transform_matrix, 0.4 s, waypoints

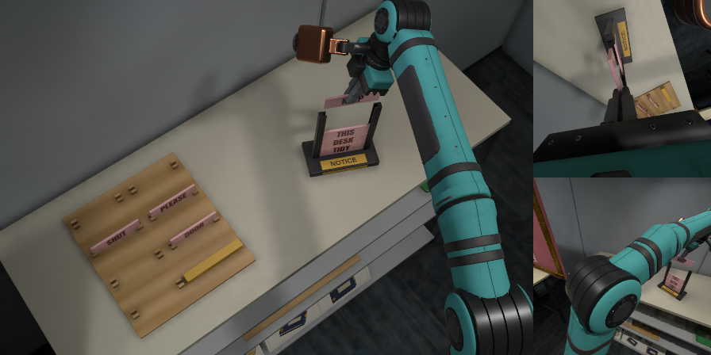R 708 -369 1061, 17 25 -95, -83 55 0, 4. Camera 281 356 2244, 31 -35 -89, -72 -70 2
matrix: -0.529 -0.832 0.168 0.708 -0.793 0.555 0.253 -0.369 -0.303 0.001 -0.953 1.061; gripper: 0.004

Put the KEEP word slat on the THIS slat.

matrix: -0.530 -0.832 0.167 0.707 -0.792 0.555 0.252 -0.371 -0.303 0.001 -0.953 1.022; gripper: 0.000
